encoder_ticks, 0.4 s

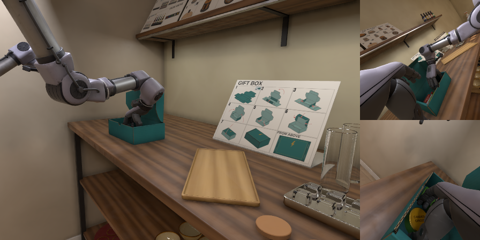R joints 23 -6 76 34 -91 -77, 522 -110 31, 1 5 -100, 14 99 5, 62, tips 15 8 124, 24 85 125, 5 86 126, -14 86 122, -36 86 109. L joints -7 13 136 57 -77 -35, 406 137 209, 24 -37 -89, -49 75 -45, 96, tips 15 12 123, 26 -106 124, 5 -107 126, -16 -106 122, -40 -103 103. Torso joints 658. Base. Camera -159 -817 266, 81 55 -18, 56 -83 1
2315,1982,2912,2435,1010,1177,62,15,8,124,24,85,125,5,86,126,-14,86,122,-36,86,109,1968,2195,3595,2698,1173,1646,96,15,12,123,26,-106,124,5,-107,126,-16,-106,122,-40,-103,103,658,0,0,2048

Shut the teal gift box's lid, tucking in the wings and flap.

2303,1993,3092,2469,895,1285,63,15,8,124,24,84,125,5,85,126,-14,86,122,-36,86,109,2113,2164,3448,2767,1127,1582,96,15,12,123,26,-106,125,5,-107,126,-16,-107,122,-40,-103,103,658,0,0,2048
